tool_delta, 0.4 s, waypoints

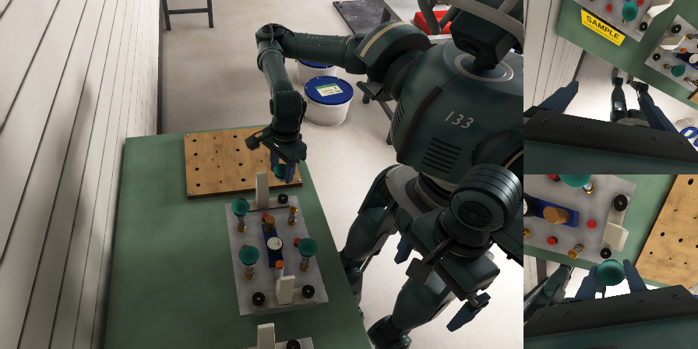R 62 724 715, 0 100 1, -64 0 77, 44. L 260 549 299, 0 100 0, -41 0 91, 110. Base. Camera 902, 1 72 70, 100 -2 0

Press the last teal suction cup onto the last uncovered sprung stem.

R524429487500500500492 L500500500500500500500 B500500500
